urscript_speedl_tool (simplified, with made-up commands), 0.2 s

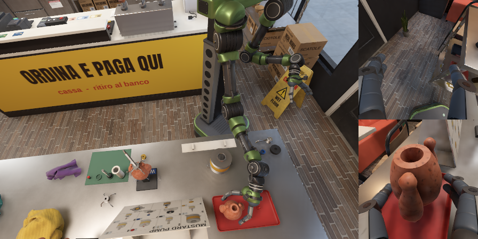R 179 968 124, -71 56 -42, -51 0 86, 103, tips 0 -61 146, 12 60 147, -12 60 147. L 707 917 760, 34 61 -71, -90 -1 -44, 126, tips 0 75 145, 12 -74 146, -12 -74 146. Base. Camera 1830, -7 82 57, 100 8 0

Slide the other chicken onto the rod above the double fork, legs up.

right: speedl(in_tool([0.000, 0.000, 0.000, 0.00, 0.00, 0.00]), a=5)
right: rq_move(67)
right: set_thumb([0.000, 0.031, -0.001])
right: set_index([0.000, -0.033, 0.000])
right: set_middle([0.000, -0.033, 0.000])
left: speedl(in_tool([0.000, 0.000, 0.000, 0.00, 0.00, 0.00]), a=5)
left: rq_move(0)
left: set_thumb([0.000, 0.000, 0.000])
left: set_index([0.000, 0.000, 0.000])
left: set_middle([0.000, 0.000, 0.000])
set_base([0.000, 0.000, 0.00])
